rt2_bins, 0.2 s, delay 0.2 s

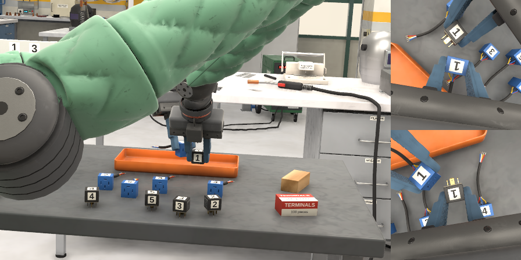R 761 -407 79, 48 -2 -88, -5 -100 0, 27. L 806 -369 92, -34 -23 -91, -57 82 0, 31. Camera -634 -512 428, 98 8 -20, 9 -100 4

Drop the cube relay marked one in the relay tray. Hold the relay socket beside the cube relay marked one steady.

0 155 126 128 129 127 128 253 151 134 128 128 127 156 206
